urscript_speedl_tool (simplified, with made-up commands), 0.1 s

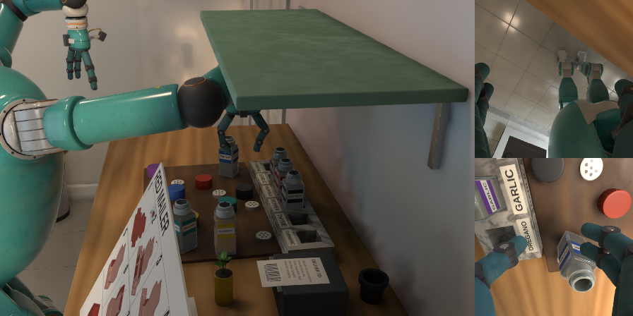R 12 504 1244, -2 100 0, -100 -2 -5, 56, tips 0 -37 145, 12 36 147, -12 36 147. L -446 397 1498, 0 100 0, 60 0 -80, 126, tips 0 75 145, 12 -74 147, -12 -74 147. Base. Camera 617, 0 40 92, 100 0 0

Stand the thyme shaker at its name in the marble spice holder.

right: speedl(in_tool([-0.056, 0.122, 0.000, 0.04, 0.03, 0.62]), a=5)
right: rq_move(140)
right: set_thumb([0.000, 0.000, 0.000])
right: set_index([0.000, 0.000, 0.000])
right: set_middle([0.000, 0.000, 0.000])
left: speedl(in_tool([0.000, 0.000, 0.000, 0.00, 0.00, 0.00]), a=5)
left: rq_move(0)
left: set_thumb([0.000, 0.000, 0.000])
left: set_index([0.000, 0.000, 0.000])
left: set_middle([0.000, 0.000, 0.000])
set_base([0.000, 0.000, 0.00])
